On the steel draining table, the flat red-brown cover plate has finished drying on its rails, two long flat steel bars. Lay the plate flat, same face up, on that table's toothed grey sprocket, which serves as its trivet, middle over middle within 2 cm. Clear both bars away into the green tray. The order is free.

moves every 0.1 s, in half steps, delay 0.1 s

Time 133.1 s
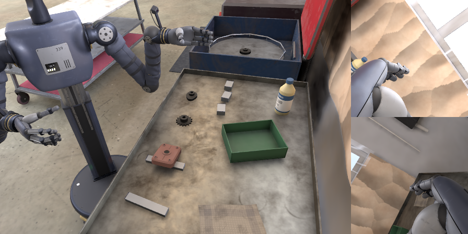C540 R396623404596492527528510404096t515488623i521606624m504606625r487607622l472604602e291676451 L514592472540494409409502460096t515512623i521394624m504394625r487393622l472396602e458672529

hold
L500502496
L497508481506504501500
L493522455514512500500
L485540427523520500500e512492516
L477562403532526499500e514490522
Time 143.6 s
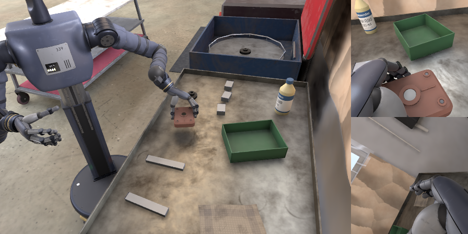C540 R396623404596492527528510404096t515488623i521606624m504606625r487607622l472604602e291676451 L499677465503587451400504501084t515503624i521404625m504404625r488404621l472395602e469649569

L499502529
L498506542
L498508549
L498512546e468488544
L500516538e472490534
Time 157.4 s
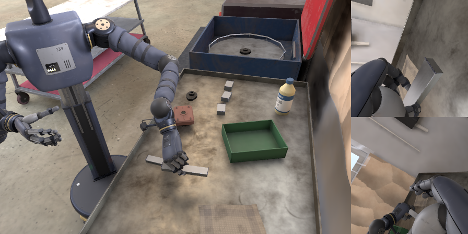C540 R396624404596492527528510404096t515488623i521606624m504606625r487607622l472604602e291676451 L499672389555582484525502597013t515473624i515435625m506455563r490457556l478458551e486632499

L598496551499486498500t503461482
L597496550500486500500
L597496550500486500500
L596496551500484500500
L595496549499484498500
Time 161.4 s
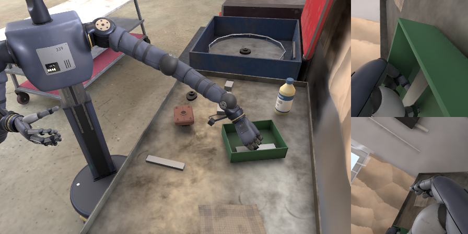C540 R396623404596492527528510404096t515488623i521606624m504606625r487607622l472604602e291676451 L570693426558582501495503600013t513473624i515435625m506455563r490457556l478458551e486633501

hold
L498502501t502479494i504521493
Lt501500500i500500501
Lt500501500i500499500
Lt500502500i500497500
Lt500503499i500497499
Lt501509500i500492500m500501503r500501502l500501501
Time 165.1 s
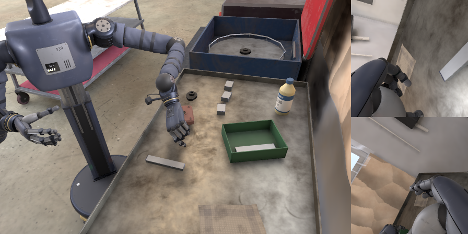C540 R396623404596492527528510404096t515488623i521606624m504606625r487607622l472604602e291676451 L499667420552584484526502597029t515484624i515423625m507457575r490460566l479461559e494625528

L427524494501510502500e494518483
L437528494501508502500e494516483
L447530495
L456532497498504501500
L463530497
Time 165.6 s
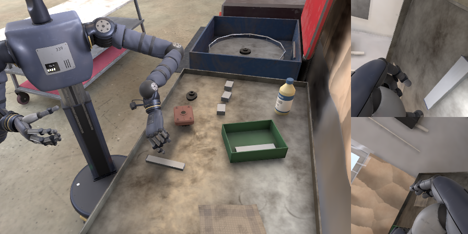C540 R395623404596492527528510404096t515488623i521606624m504606625r487607622l472604602e291676451 L478674418550585480534502594029t515484624i515423625m507457575r490460566l479461559e492630524

L470526498
L476522499
L483514499
hold
L498502501
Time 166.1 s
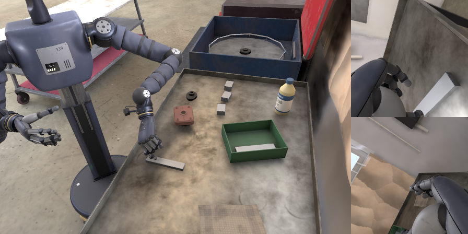C540 R395623404596492527528510404096t515488623i521606624m504606625r487607622l472604602e291676451 L471680417549585479535503594029t515484624i515423625m507457575r490460566l479461559e490635522

hold
hold
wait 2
L502502499
hold
hold
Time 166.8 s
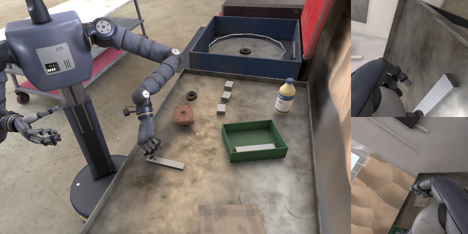C540 R395623404596492527528510404096t515488623i521606624m504606625r487607622l472604602e291676451 L470681417549585479535503594029t515484624i515423625m507457575r490460566l479461559e490636522

hold
L510510496
L521520492
L525528491
L522532491
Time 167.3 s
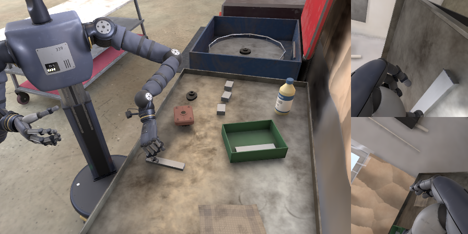C540 R395623404596492527528510404096t515488623i521606624m504606625r487607622l472604602e291676451 L473684416549585479535503594029t515484624i515423625m507457575r490460566l479461559e490636521

L515532493
L508530497
L503528501
L500526500
L500520500
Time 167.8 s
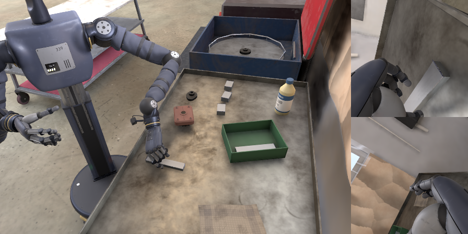C540 R395623404596492527528510404096t515488623i521606624m504606625r487607622l472604602e291676451 L476692415549585479535503594029t515484624i515423625m507457575r490460566l479461559e488639521

L500516500
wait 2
Lt503500500
hold
Lt503496500i500504500
L503506501t502488500i500512500
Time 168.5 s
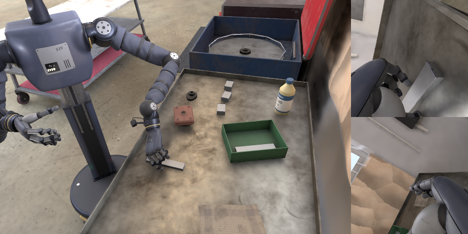C540 R395623404596492527528510404096t515488623i521606624m504606625r487607622l472604602e291676451 L476694415550584479535502594029t513484624i515423625m507457575r490460566l479461559e488640521

hold
Lt502489500i500512500
Lt503490500i500505500
L500506500t503495499i501506498m500500499
Lt505479494i504521492m500500497r500500498l500500498
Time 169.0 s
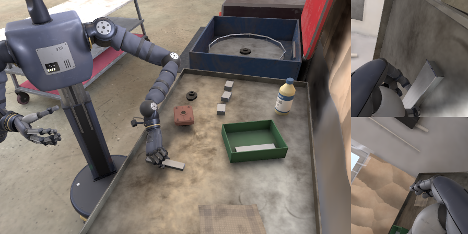C540 R395623404596492527528510404096t515488623i521606624m504606625r487607622l472604602e291676451 L476694415550584479535503594015t512476625i515434626m507457575r490460566l479461559e488640521

Lt507465486i507534484r500500497
Lt507461483i507537481m500500497l501500497
Lt507460482i508538480m500500497r500500497
Lm500500497r500500497l501499498
Lm500500497l500500498
Lm500500497r499500497l500500498
L500502500t507462483i508538481m500500497l500500498
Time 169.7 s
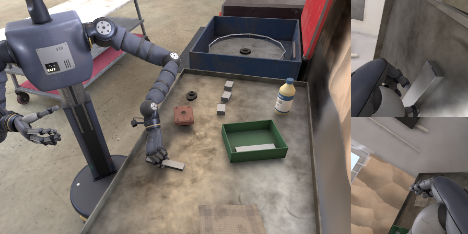C540 R395623404596492527528510404096t515488623i521606624m504606625r487607622l472604602e291676451 L476694415549584479535503594012t512473624i515435625m507456568r491460560l479460555e488640521

L500486500i508537481m500500497r500499497l500499498
L500462500
L503432501500498500500t505467486i507534484m500500497r500499498l500499498
L507410503t504464484i507536482m500499498r499499499
L531410509499494498500
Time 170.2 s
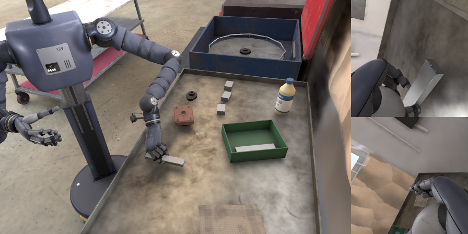C540 R396624404596492527528510404096t515488623i521606624m504606625r487607622l472604602e291676451 L477686415549585480534502594013t514474624i515435625m507456564r490459557l478459552e489637522

L562422516499488498500m500499499r500498499l500499499
L585450522500486500500e519454530
L599472525500486500500
L605490528500486500500
L605494528500486500500
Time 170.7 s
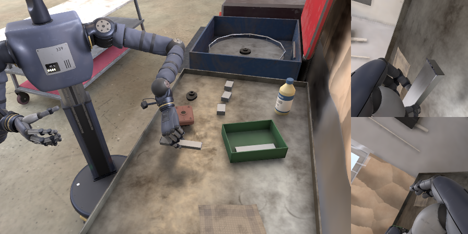C540 R396624404596492527528510404096t515488623i521606624m504606625r487607622l472604602e291676451 L496672420551584485524502597013t514473624i516435625m507455563r490457556l478458551e494626528

L605496528500486500500
L604496527499486498500
L604496527499486498500
L602496528499486498500
L600494527499486498500
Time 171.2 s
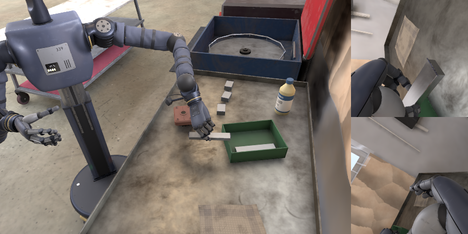C540 R396623404596492527528510404096t515488623i521606624m504606625r487607622l472604602e291676451 L525672428553584491512503599013t514473624i516435625m507455563r490457556l478458551e495622534

L594496526499486498500
L588498523499488498500
L579500521500488500500
L574500520500490500500
L568498518499490498500
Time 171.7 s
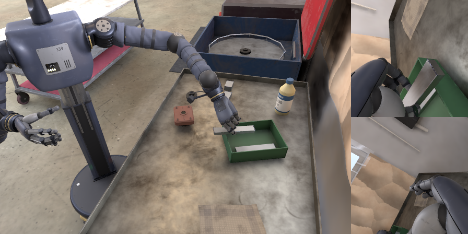C540 R396623404596492527528510404096t515488623i521606624m504606625r487607622l472604602e291676451 L549673434553585498500503600013t514473624i516435625m507455563r490457556l478458551e495621533

L560500517e501496483
L552500515499496498500
L545500515t503464484i506537481
L538502512500498500500
L531502509
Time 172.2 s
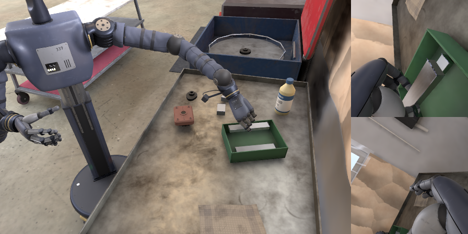C540 R396624404596492527528510404096t515488623i521606624m504606625r487607622l472604602e291675451 L564674438554584499496504600013t513473624i516435625m507455563r490457556l478458551e495622528

L523500507
L512498504
Lt507463484
hold
hold
hold
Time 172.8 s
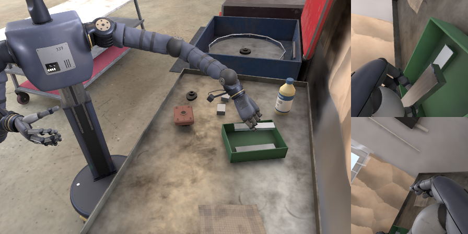C540 R396623404596492527528510404096t515488623i521606624m504606625r487607622l472604602e291675451 L569675439554584500495504600012t510473623i517435625m507455563r490457556l478458551e495623525

Lt509464484
hold
L497494502
hold
hold
hold
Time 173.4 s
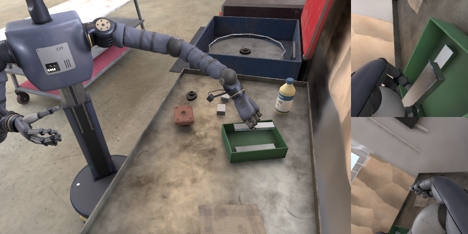C540 R396623404596492527528510404096t515488623i521606624m504606625r487607622l472604602e291675451 L569675440554584500495503600013t512473624i517435625m507455563r490457556l478458551e495623525

L497512499
L497530499
L497544499
L497544499
L497542499
